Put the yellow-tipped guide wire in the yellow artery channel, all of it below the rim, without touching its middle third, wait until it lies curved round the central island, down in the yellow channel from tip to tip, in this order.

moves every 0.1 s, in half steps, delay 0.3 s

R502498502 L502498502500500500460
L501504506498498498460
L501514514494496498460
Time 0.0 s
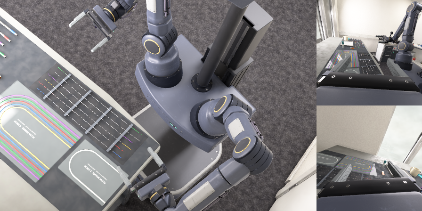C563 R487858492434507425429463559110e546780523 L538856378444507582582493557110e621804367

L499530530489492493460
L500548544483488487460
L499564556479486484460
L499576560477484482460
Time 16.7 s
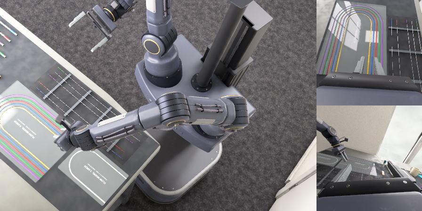C563 R486859493434507425428463559110e546780522 L473902414453580537562500579034e563812404

L517472487507500509500
L508486495
hold
L502498500
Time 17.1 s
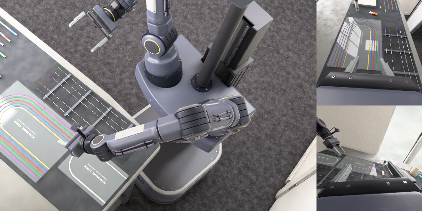C563 R486858493434507425429463559110e546780522 L480890408443569544562500579060e577805391

hold
hold
hold
hold
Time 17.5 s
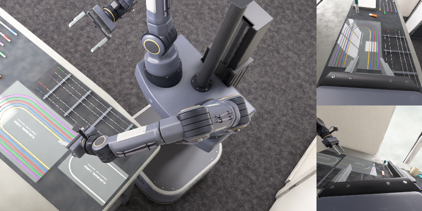C563 R486859493434507425429463559110e546780522 L481889408442569545562500579060e578804390

hold
hold
hold
hold
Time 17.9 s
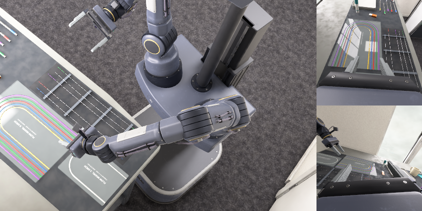C563 R486858493434507425429463559110e546780522 L481889408443569545562500579060e578804390

hold
hold
hold
hold
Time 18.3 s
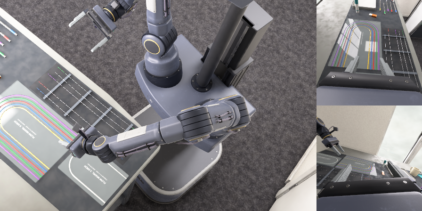C563 R486858493434507425429463559110e546780522 L481889408443569545562500579060e578804390

hold
hold
hold
hold
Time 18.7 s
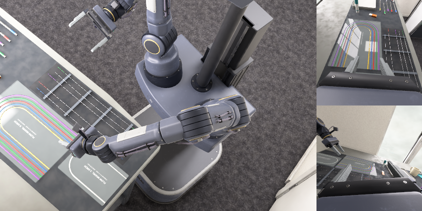C563 R486858493434507425429463559110e546780522 L481889408443569545562500579060e578804390

hold
hold
hold
hold
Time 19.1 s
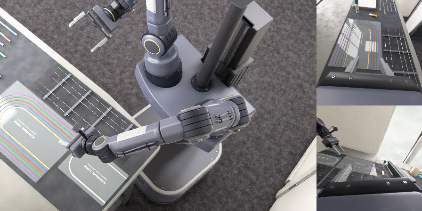C563 R486859493434507425429463559110e546780522 L481889408443569545562500579060e578804390

hold
hold
hold
hold
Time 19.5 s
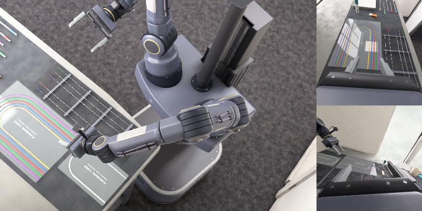C563 R486858493434507425429463559110e546780522 L481889408443569545562500579060e578804390

hold
hold
hold
hold
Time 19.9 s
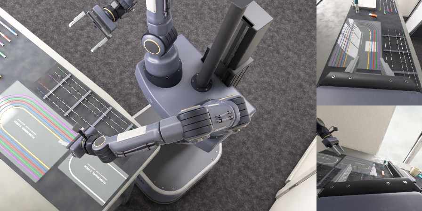C563 R486858493434507425429463559110e546780522 L481889408443569545562500579060e578804390

hold
hold
hold
hold
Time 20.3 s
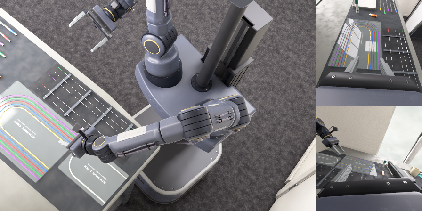C563 R486858493434507425429463559110e546780522 L481889408443569545562500579060e578804390

hold
hold
hold
hold
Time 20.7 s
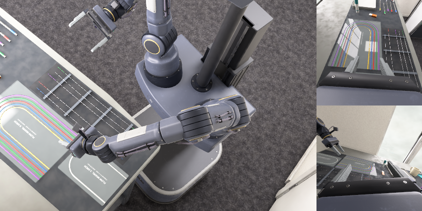C563 R486858493434507425429463559110e546780522 L481889408443569545562500579060e578804390

hold
hold
hold
hold
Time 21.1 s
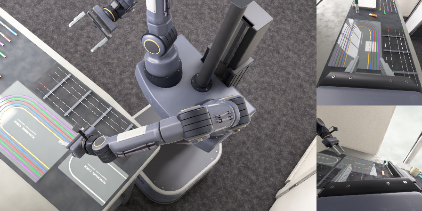C563 R486858493434507425429463559110e546780522 L481889408443569545562500579060e578804390

done
